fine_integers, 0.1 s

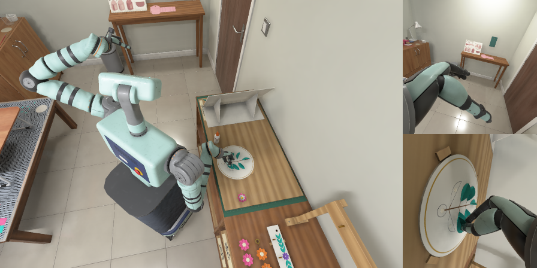R 314 -325 45, -20 -63 -75, 97 -23 -5, 0, tips 13 33 105, 15 42 105, 5 37 56. L 329 388 539, 80 -17 -57, -21 -98 0, 81, tips 13 10 103, 18 -89 104, 3 -89 105. Base. Camera -171 -441 1065, 45 31 -83, 59 -81 1
31445,-32471,4472,20378,16390,-8222,0,1283,3300,10463,1455,4219,10528,530,3676,5633,32859,38777,53933,26880,-2876,14037,8060,1271,1028,10333,1781,-8900,10427,342,-8949,10525,0,0,0

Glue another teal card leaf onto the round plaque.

31256,-32755,3264,20543,16231,-8292,0,1367,3835,10284,1537,3653,10320,538,3674,5657,32873,38787,53928,26890,-2879,14029,8060,1270,1027,10333,1781,-8900,10427,342,-8949,10526,-3,-2,-3
